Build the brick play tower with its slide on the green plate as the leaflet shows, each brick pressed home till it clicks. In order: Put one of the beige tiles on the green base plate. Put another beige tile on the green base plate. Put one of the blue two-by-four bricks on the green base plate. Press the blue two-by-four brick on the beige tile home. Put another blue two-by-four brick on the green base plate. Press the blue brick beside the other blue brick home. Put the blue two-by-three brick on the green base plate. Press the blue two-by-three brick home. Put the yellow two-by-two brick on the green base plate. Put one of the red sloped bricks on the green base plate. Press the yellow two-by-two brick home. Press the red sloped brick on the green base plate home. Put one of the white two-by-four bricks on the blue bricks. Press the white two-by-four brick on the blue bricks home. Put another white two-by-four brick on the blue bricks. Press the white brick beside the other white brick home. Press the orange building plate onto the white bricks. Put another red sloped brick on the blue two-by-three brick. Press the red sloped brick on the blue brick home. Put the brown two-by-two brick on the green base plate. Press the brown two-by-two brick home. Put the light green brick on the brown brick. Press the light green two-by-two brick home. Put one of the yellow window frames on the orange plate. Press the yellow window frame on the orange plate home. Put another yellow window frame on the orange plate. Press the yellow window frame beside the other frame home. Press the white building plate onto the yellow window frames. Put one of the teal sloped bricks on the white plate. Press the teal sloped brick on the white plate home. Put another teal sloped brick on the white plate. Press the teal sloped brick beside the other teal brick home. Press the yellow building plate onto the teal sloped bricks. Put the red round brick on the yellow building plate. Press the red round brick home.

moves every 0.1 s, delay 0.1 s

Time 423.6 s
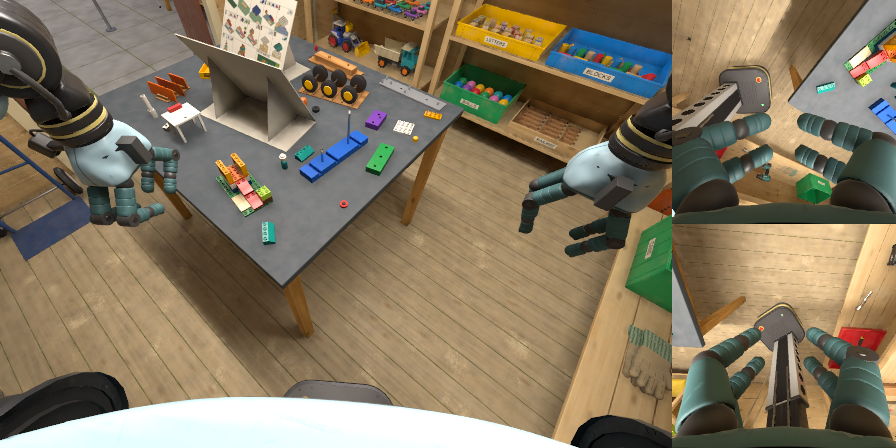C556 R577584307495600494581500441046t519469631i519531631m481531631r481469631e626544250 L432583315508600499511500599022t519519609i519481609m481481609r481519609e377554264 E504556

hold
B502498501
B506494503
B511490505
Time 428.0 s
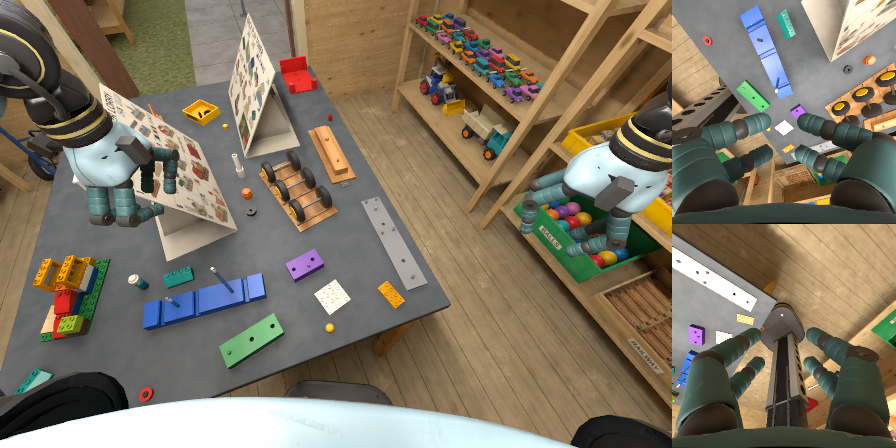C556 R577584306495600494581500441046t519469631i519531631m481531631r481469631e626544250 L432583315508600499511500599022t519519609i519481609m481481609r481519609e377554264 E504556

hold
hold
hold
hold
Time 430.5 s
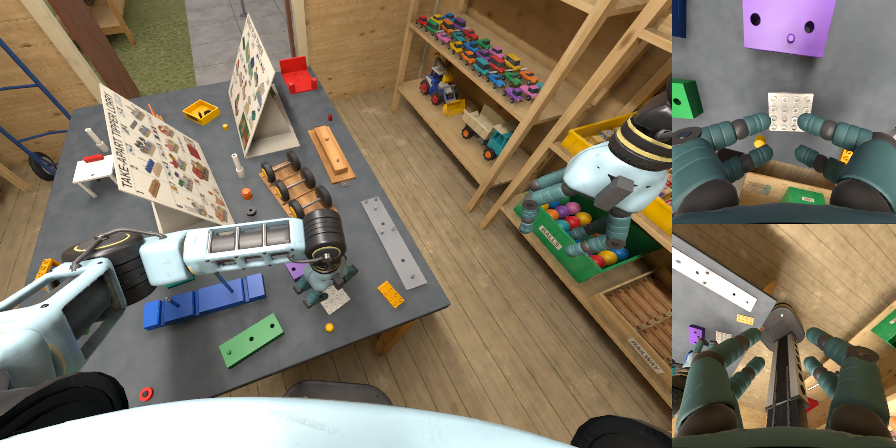C556 R577584306495600494581500441046t519469631i519531631m481531631r481469631e625544250 L495654309499600499579501561022t519519609i519481609m481481609r481519609e422593291 E504556

hold
hold
hold
L498507500500501500500
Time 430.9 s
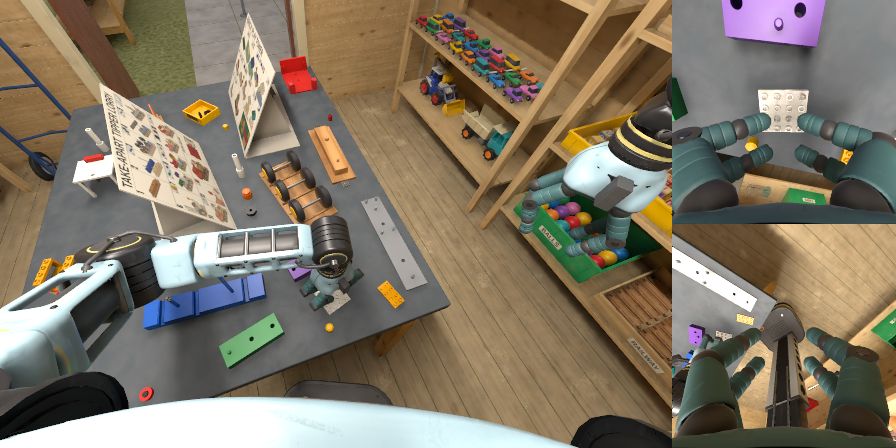C556 R577584306495600494581500441046t519469631i519531631m481531631r481469631e625544250 L497655309500600500579500561022t519519609i519481609m481481609r481519609e422593291 E504556

L497514500
L497520500
L497521499
L498519499
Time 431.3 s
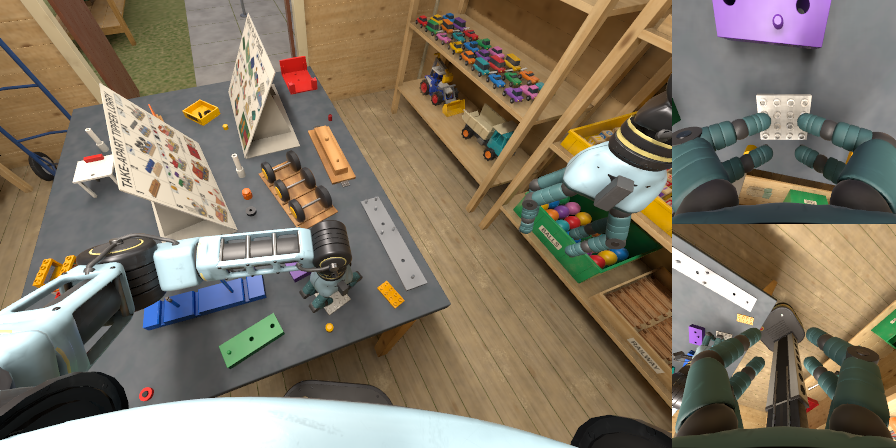C556 R577584306495600494581500441046t519469631i519531631m481531631r481469631e625544250 L496661309500600500580500560022t519519609i519481609m481481609r481519609e423594290 E504556

L498515499
L499511499
L499508499
L499505499
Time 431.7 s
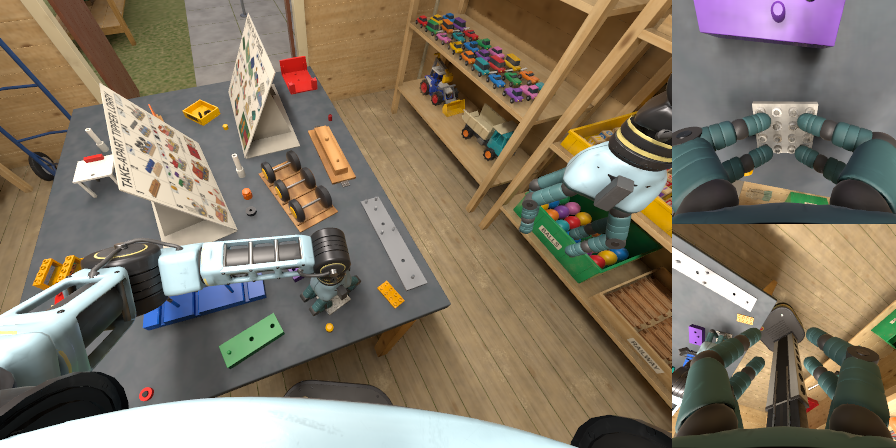C556 R577584306495600494581500441046t519469631i519531631m481531631r481469631e625544250 L496665309500600500580500560022t519519609i519481609m481481609r481519609e423596289 E504556

L499503499
hold
Lt500495500i500504500m500505500r500495500
Li500504501
Li500504501
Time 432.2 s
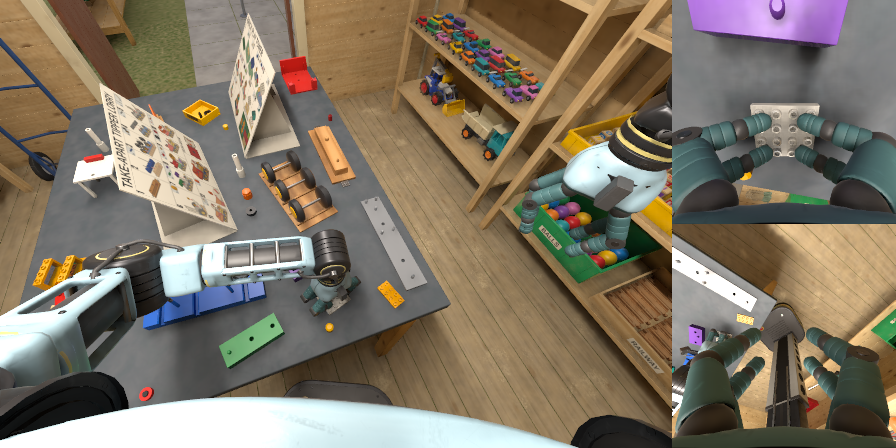C556 R577584307495600494581500441046t519469631i519531631m481531631r481469631e625544251 L496666309500600500580500560017t519517609i519483608m481483609r481517609e423596289 E504556

Lt500495500i500504500m500505500r500495500
Lt500500501i500505500m500505500r500495500
Lt500499499i500501499m500501499r500499499
Lt500498498i500504497m500504497r500497497
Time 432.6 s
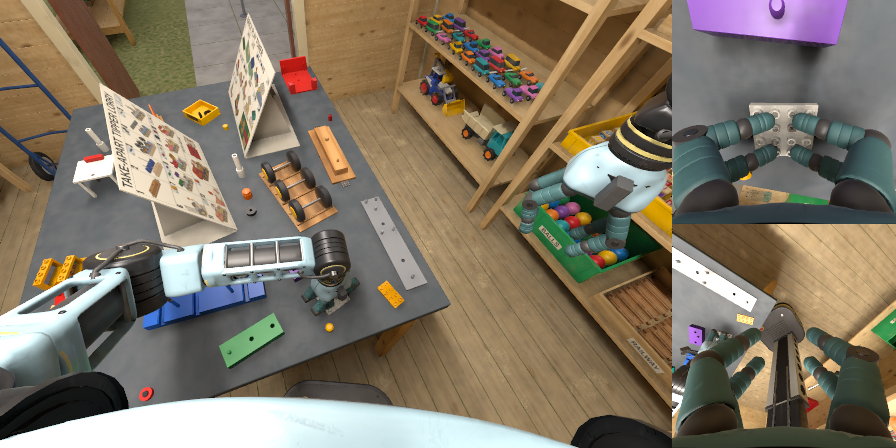C556 R577584307495600494581500441046t519469631i519531631m481531631r481469631e625544251 L496666309500600500580500560014t519515610i519485610m481486610r481514610e423596289 E504556

Lt500495496i500507495m500506495r500494495
Li500508495m500507495r500493495
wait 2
L499498499
L499495499
L499491500t500496497i500506496
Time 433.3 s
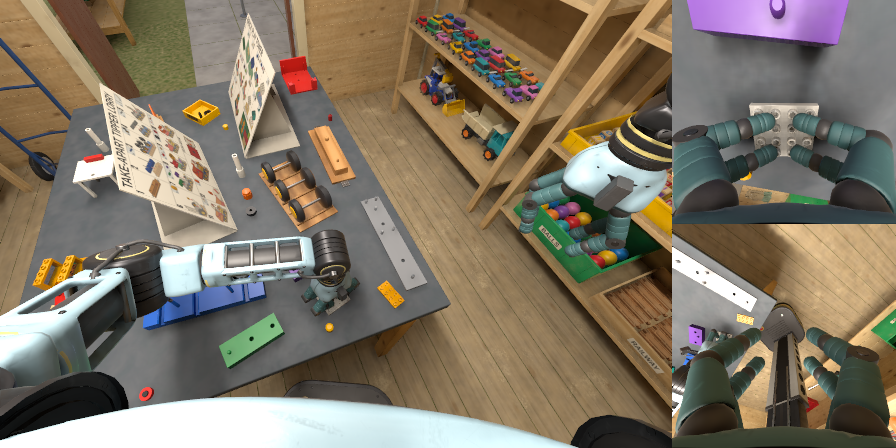C556 R577584307495600494581500441046t519469631i519531631m481531631r481469631e625544250 L496666309500600500580500560014t519515609i519485609m481486609r481514609e423596289 E504556

L499488500t500496498i500505497m500505497r500495497
L499486499m500505496
L499483499
L497475499500499500500
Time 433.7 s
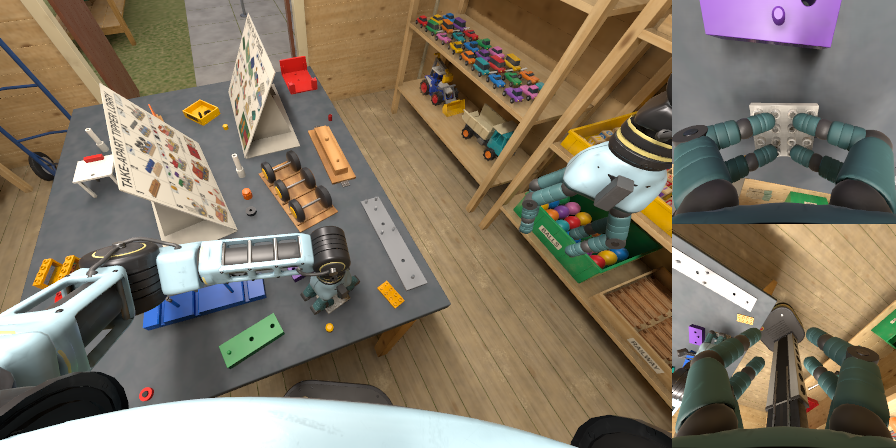C556 R577584306495600494581500441046t519469631i519531631m481531631r481469631e625544250 L496662309500600500580500560014t519515609i519485609m481486609r481514609e422595290 E504556

L494465500500498500500
L486454500500495500500
L477447500500492500500i500506496m500506496r500494496
L465444501500490500500t500496497i500507496m500507495r500493495
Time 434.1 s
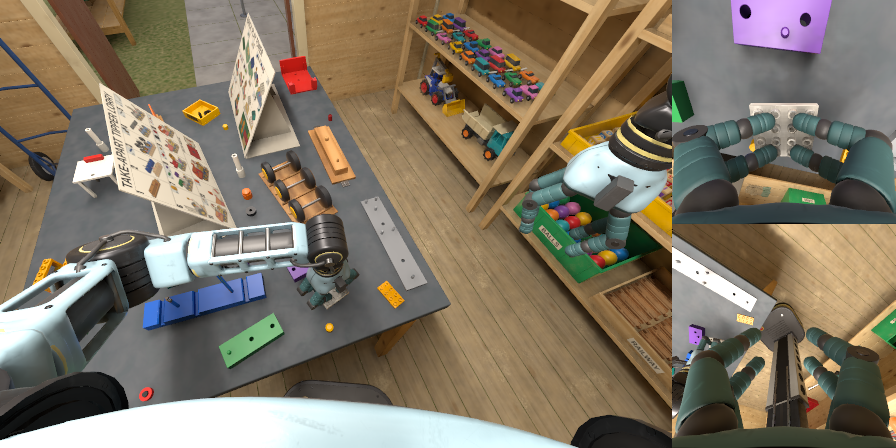C556 R577584306495600494581500441046t519469631i519531631m481531631r481469631e625544250 L493650309500600500578499563014t519515609i519485609m481486609r481514609e417590291 E504556

L454445501499489501500t500495497
L443449502499488501500
L436454502499487501500
L432460503499487501500
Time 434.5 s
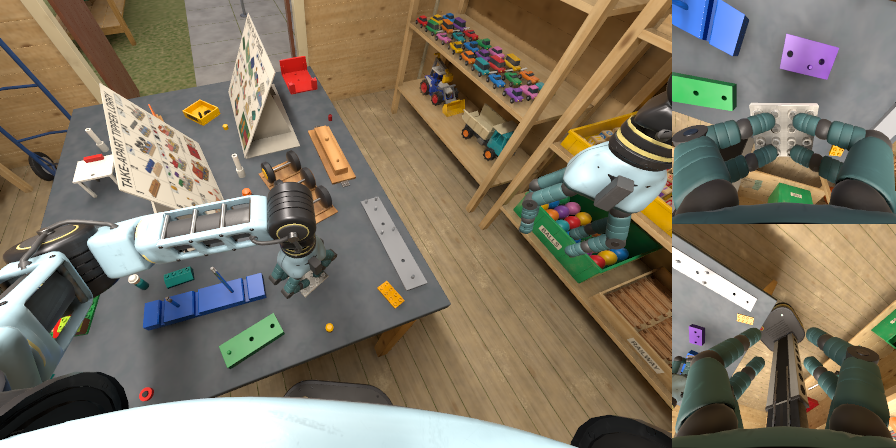C556 R577584306495600494581500441046t519469631i519531631m481531631r481469631e625544250 L478631310501600500569499573014t519515609i519485609m481486609r481514609e402582288 E504556

L429464503500487501500
L427469503500488501500
L425472502500487501500
L425475502499487501500
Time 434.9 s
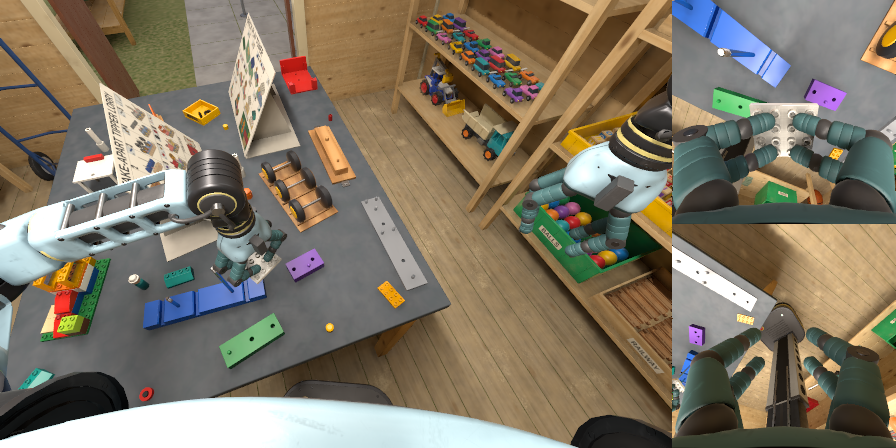C556 R577584306495600494581500441046t519469631i519531631m481531631r481469631e625544250 L455620311500600501557499582014t519515609i519485609m481486609r481514609e384569274 E504556

L424476502499487500500
L425476503499487500500
L425476503500488501500
L425476503500488501500
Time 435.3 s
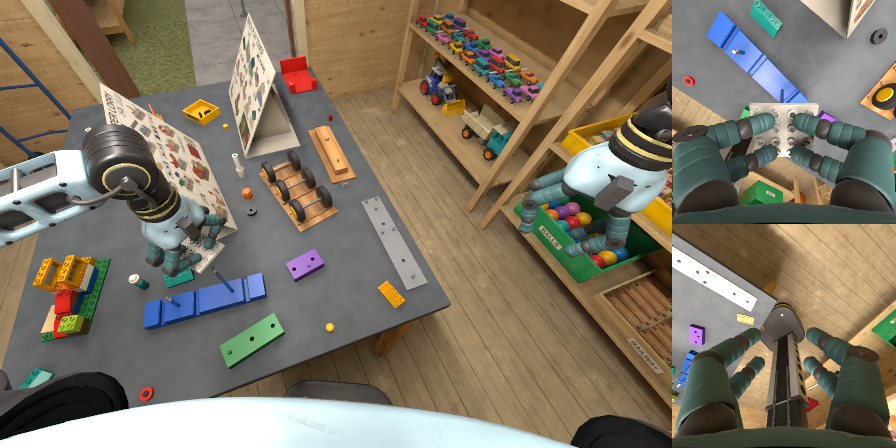C556 R577584307495600494581500441046t519469631i519531631m481531631r481469631e626544251 L430612312501600500544500590014t519515609i519485609m481486609r481514609e374553256 E504556

L425476503500488501500
L425476503500487501500
L425477502500487501500e500479468
L425478502500487501500
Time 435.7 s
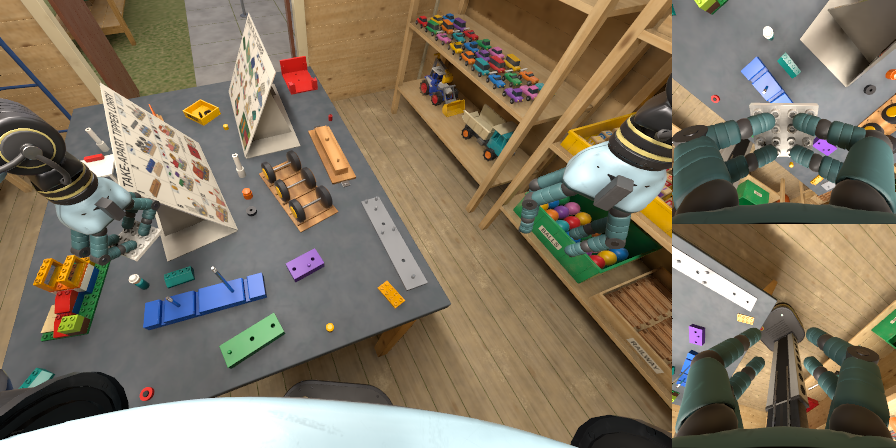C556 R577584307495600494581500441046t519469631i519531631m481531631r481469631e626544251 L404604313500600500531500595014t519515609i519485609m481486609r481514609e373542242 E504556

L425479502500487501500
L424483503500487501500
L424489503500488501500
L424499503500488501500
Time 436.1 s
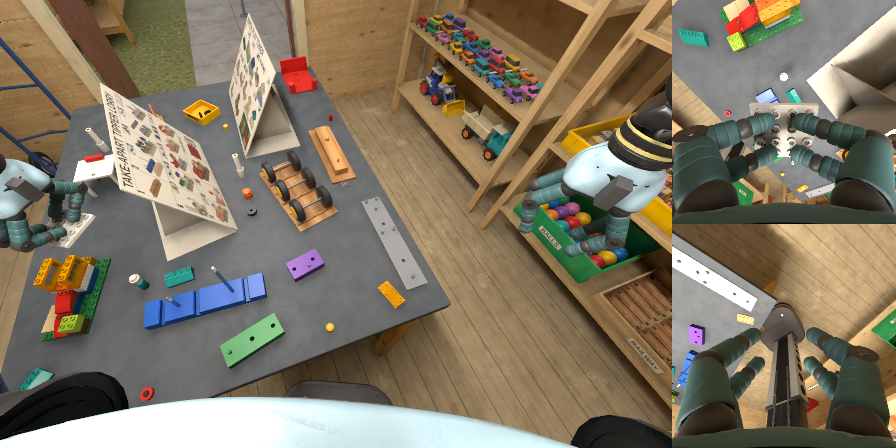C556 R577584307495600494581500441046t519469631i519531631m481531631r481469631e626544251 L378597314501600500516500599014t519515609i519485609m481486609r481514609e374539237 E504556

L426511502500488501500
L432528502500487501500
L440543502500487501500
L453558501500487502500
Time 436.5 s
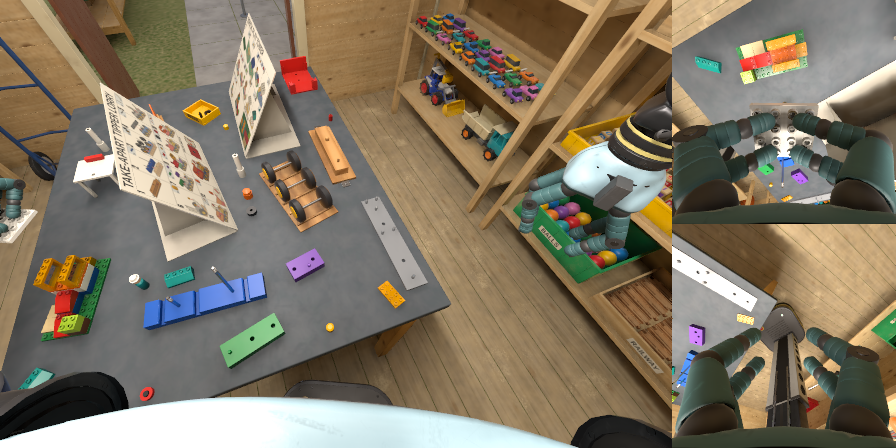C556 R577584307495600494581500441046t519469631i519531631m481531631r481469631e626544251 L354602314502600500501500600014t519515609i519485609m481486609r481514609e373542242 E504556

L466566500500488502500
L479567499500489502500
L488563499500490502500
L494554499500492502500
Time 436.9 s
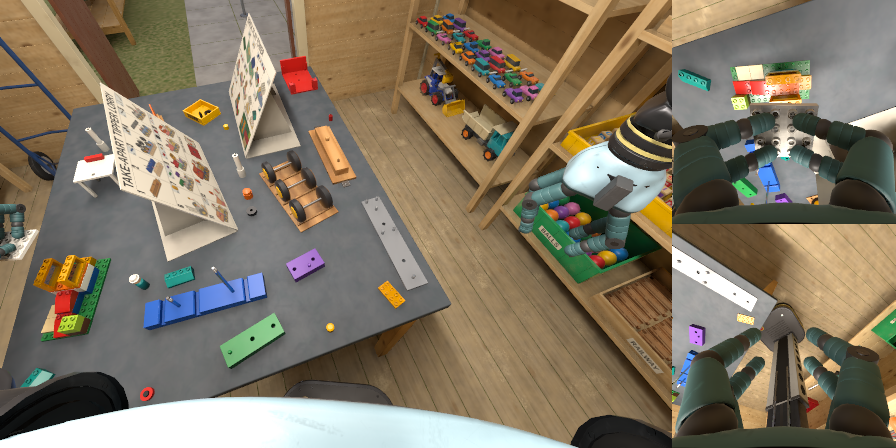C556 R577584307495600494581500441046t519469631i519531631m481531631r481469631e626544251 L342623315501600500488500599014t519515609i519485609m481486609r481514609e373549248 E504556

L498543499500495501500
L500528499
hold
Lt500496498r500494496
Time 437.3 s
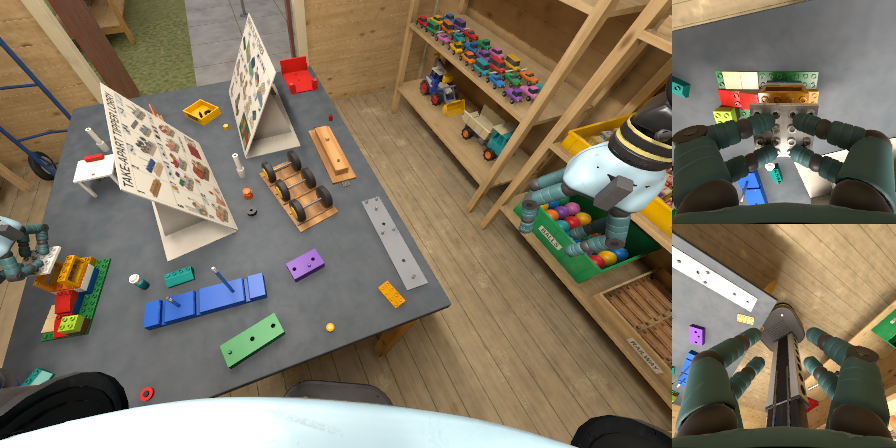C556 R577584307495600494581500441046t519469631i519531631m481531631r481469631e626544250 L341636315501600500482500598014t519515609i519485609m481486609r481514609e374553251 E504556

Lt500497498i500505497m500505496r500495496
hold
hold
hold
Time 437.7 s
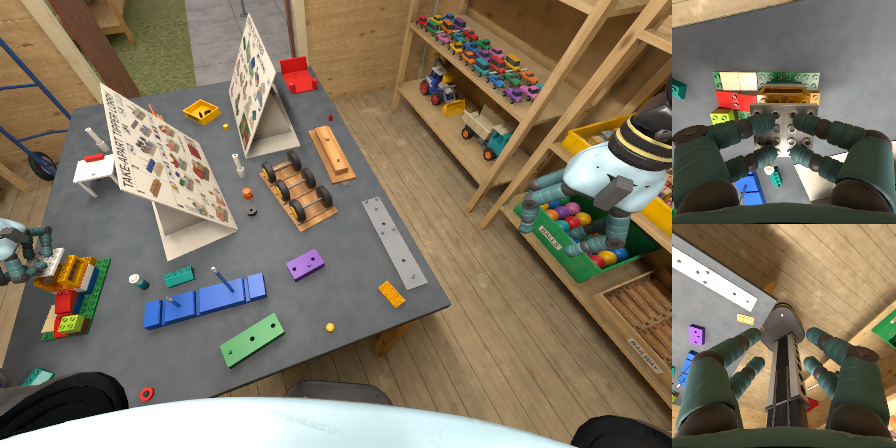C556 R577584307495600494581500441046t519469631i519531631m481531631r481469631e626544251 L341637315500600500482500598014t519515609i519485609m481486609r481514609e374553252 E504556

hold
L502499499
hold
L502499499
hold
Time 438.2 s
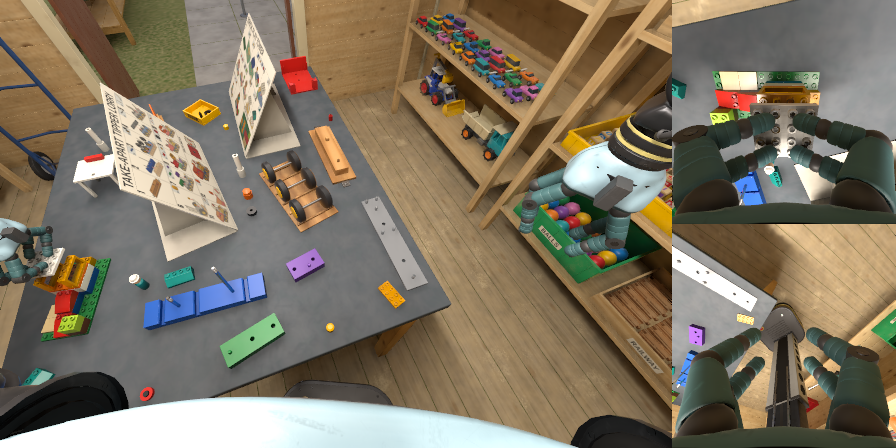C556 R577584307495600494581500441046t519469631i519531631m481531631r481469631e626544251 L341637315500600500482500598014t519515609i519485609m481486609r481514609e374553251 E504556

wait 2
L500501499500500501500
L500504499
L500508499
L500511499
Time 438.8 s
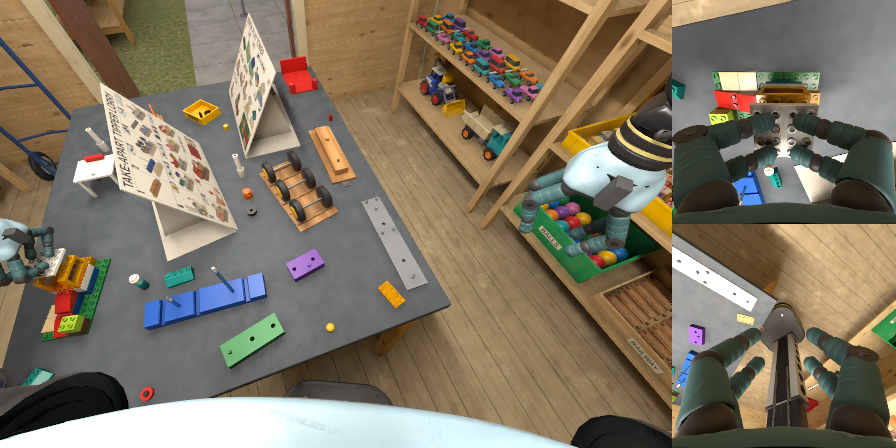C556 R577584307495600494581500441046t519469631i519531631m481531631r481469631e626544251 L341638315499600500482500598014t519515609i519485609m481486609r481514609e374554252 E504556

L500510499
L500508499
L501505499
hold
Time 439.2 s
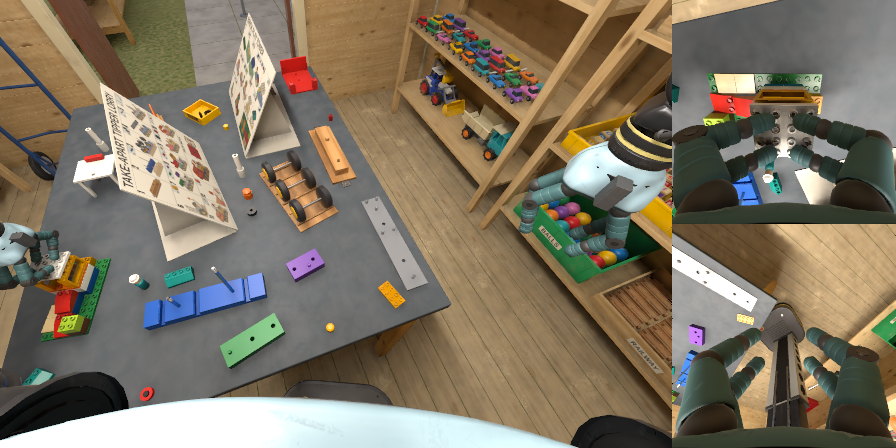C556 R577584307495600494581500441046t519469631i519531631m481531631r481469631e626544251 L341642315499600500482500598014t519515609i519485609m481486609r481514609e374555253 E504556

hold
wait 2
L501499498500499500500
L501500498
L500501498
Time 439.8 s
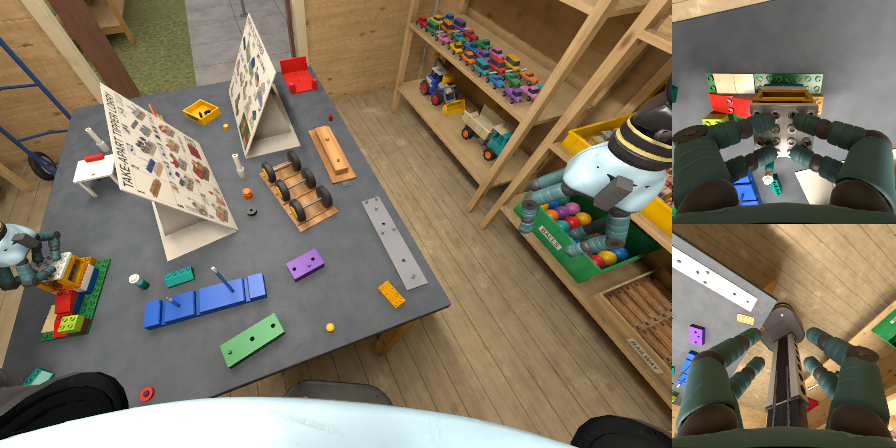C556 R577584307495600494581500441046t519469631i519531631m481531631r481469631e626544251 L341642315499600500481500598014t519515609i519485609m481486609r481514609e374555253 E504556

L500502499
hold
L501501499
Lt500496498i500506497m500506497r500494497
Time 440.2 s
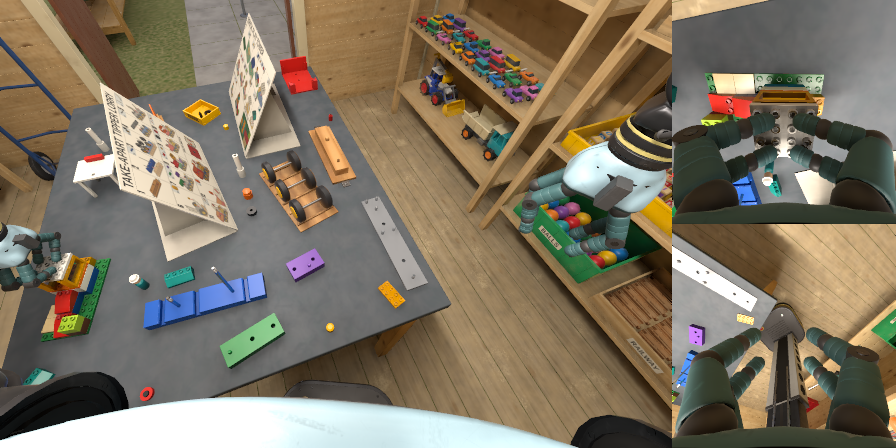C556 R577584307495600494581500441046t519469631i519531631m481531631r481469631e626544251 L341643314499600499481500598014t519515609i519485609m481486609r481514609e374555253 E504556

Li500505497m500505497r500495497
Li500506497m500506497r500494497
Lt500496497i500507496m500507496r500494496
Lt500495497m500508495r500493495
L500502499
L500505499
L500507500
L499510500
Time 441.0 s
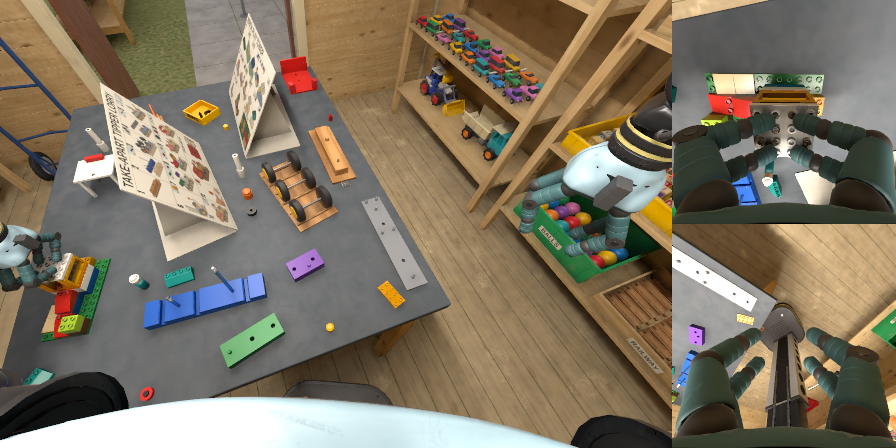C556 R577584307495600494581500441046t519469631i519531631m481531631r481469631e625544251 L341643315499600500481500598014t519515609i519485609m481486609r481514609e374556254 E504556

L499513500
L499515500
L498516500
L498515500
